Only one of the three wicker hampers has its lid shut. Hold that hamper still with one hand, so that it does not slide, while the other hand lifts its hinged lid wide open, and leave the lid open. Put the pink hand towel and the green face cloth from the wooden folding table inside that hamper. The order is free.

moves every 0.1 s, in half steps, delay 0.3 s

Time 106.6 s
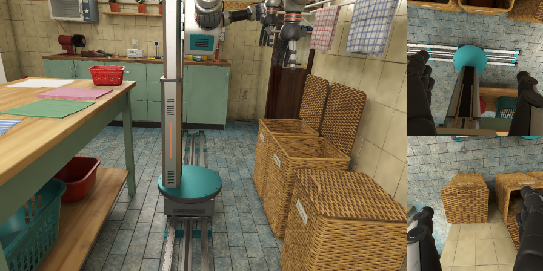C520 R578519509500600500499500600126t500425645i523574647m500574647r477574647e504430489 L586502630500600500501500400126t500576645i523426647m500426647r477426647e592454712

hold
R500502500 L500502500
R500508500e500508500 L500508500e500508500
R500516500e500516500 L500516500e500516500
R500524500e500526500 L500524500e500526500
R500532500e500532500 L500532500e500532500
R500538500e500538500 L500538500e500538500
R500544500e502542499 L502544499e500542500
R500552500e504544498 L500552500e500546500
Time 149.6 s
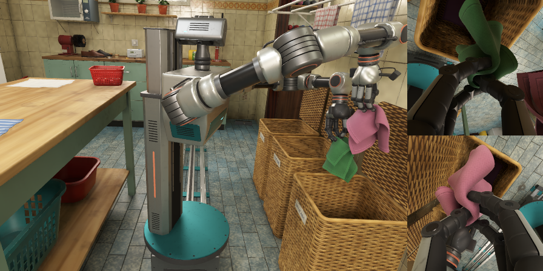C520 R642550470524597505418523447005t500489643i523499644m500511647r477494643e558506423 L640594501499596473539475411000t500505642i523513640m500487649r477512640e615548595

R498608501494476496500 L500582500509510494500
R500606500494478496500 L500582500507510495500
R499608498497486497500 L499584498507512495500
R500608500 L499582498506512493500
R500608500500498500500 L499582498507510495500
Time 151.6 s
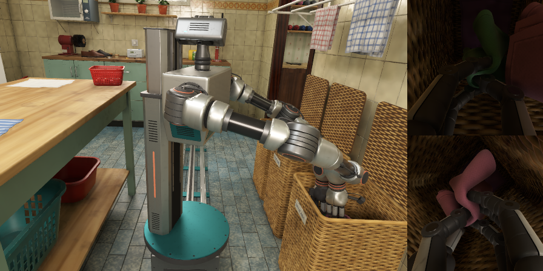C520 R643668471526596505438521425005t500489643i523499644m500512647r477494643e570567426 L640686501509600498499498400000t500504642i523513640m500486649r477512639e609588572

R500526500 L500520500
R500508500
hold
hold
hold
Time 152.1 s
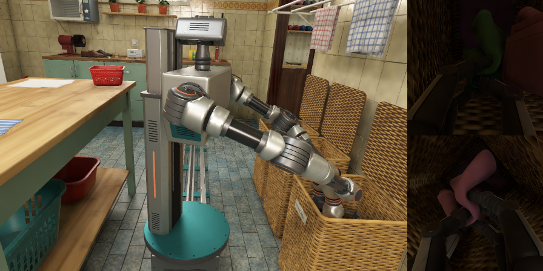C520 R643681471527596505438521424005t500489643i523499644m500512647r477494643e568580431 L640696501509600498499498400000t500504642i523513640m500486649r477512639e605595567

hold
R500500500500500500500
Rt500518490i500497497m500487494r500500498 Lt500487491i500494501m500519491r500493502
Rt500498498i500515501m500504498r500517502 Lt500508500i500480505m500500496r500478506
Rt500480501i500524502m500518499r500530503 Lt500527503i500461506m500485497r500464507
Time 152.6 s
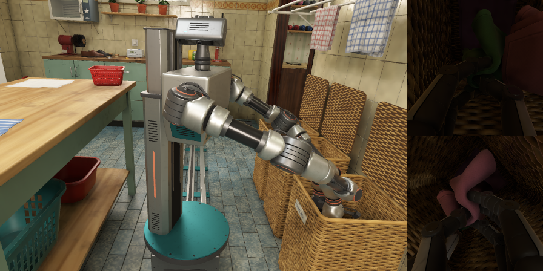C520 R643681471527596505438521425005t500489643i523499644m500512647r477494643e568580431 L640696501509600498499498400000t500504642i523513640m500486649r477512639e605595567

Rt500475502i500530502m500520500r500535503 Lt500532504m500483498r500461506
Rt500474502i500525501m500519500r500530501 Lt500529503i500474502m500481499r500467502
Rt500487501i500514500m500509500r500516500 Lt500515501i500483501m500486499r500474499
Rt500496500m500502500r500505500 Lt500505500i500491500m500495499r500492499
R500498500i500501500 Lm500501500r500501500
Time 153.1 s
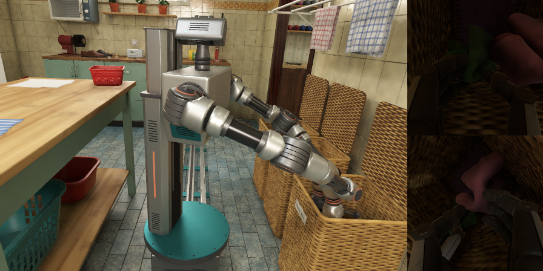C520 R643681471527596505438521425038t500473644i523524646m500528646r477524646e568580431 L640696501510600497499498400036t500526645i523479646m500472647r477477647e605595567

R500486500t500501500 L500488500r500505501
R500470500 L500470500r500504501
R500452500 L500450500
R498442501e506448478 L498438501
R497430499e509436479 L498422501
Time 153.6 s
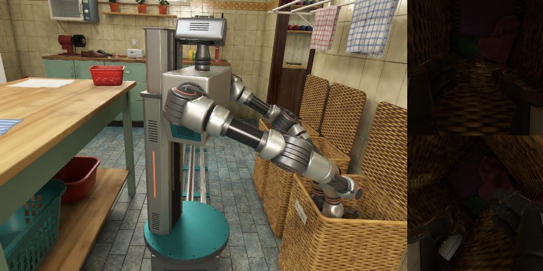C520 R643679471527596505438521425051t500465645i523533646m500533646r477533646e568579431 L640694501510600497499498400051t500535645i523467646m500466646r477465646e605594568

R497422497e505436476 L498412501
R497418499 L497404503
R497418497 L495400504
R497420497 L495400504e519438520
R494422496 L495400504
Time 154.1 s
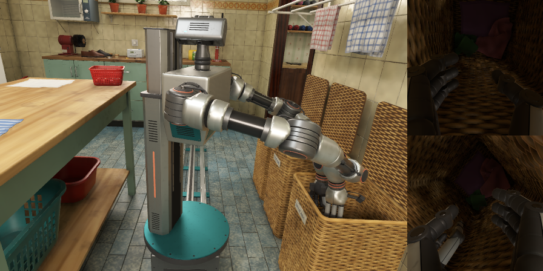C520 R642661471527596505438521424050t500465645i523533646m500533646r477533646e570565425 L639674502510599497499497400050t500535645i523467646m500467646r477467647e610584575

R493422494 L494400507
R491424495 L493400505
R491428495 L494402507
R491430495 L491404506
R491436493 L492414507
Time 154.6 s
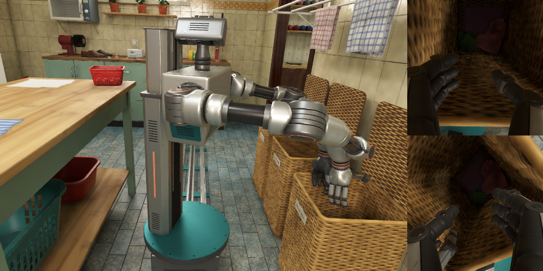C520 R641639469527596505438521425050t500465645i523533646m500533646r477533646e569549418 L638646503510599497499497400050t500535645i523467646m500467646r477467647e615568582

R491444495 L491426506
R493456494 L493442505
R494466496 L493458505
R497480497 L497474503
hold
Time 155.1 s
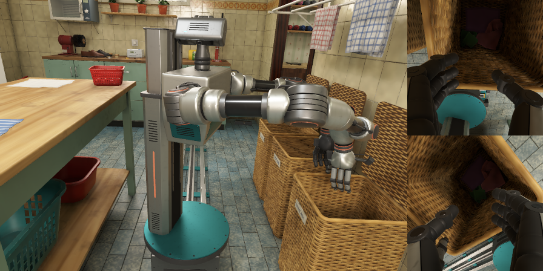C520 R638622468527596505438521425050t500465645i523533646m500533646r477533646e565538413 L635623505510599497499497400050t500535645i523467646m500467646r477467647e616555587

R500500500
hold
hold
hold
hold
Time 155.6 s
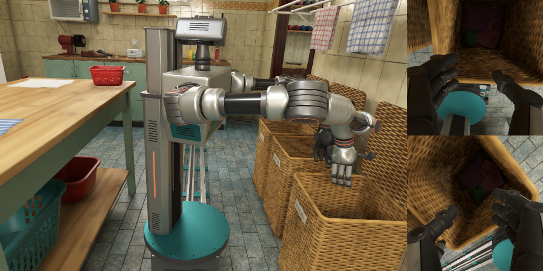C520 R638619467527596505438521425050t500465645i523533646m500533646r477533646e564535412 L635619505510600497499497400050t500535645i523467646m500467646r477467647e616552588

hold
hold
hold
hold
hold
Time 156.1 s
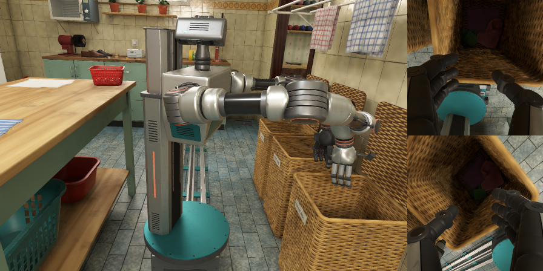C520 R638619467527596505438521425050t500465645i523533646m500533646r477533646e564535412 L635619505509600497499497400050t500535645i523467646m500467646r477467647e616552588

hold
hold
hold
hold
hold
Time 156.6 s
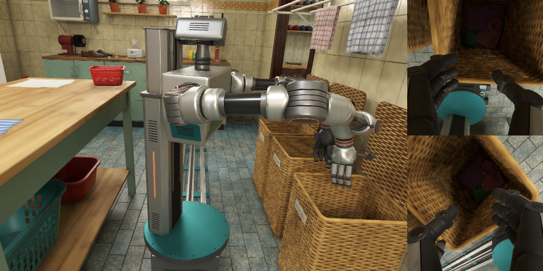C520 R638619467527596505438521425050t500465645i523533646m500533646r477533646e564535412 L635619505509600497499497400050t500535645i523467646m500467646r477467647e616552588

done
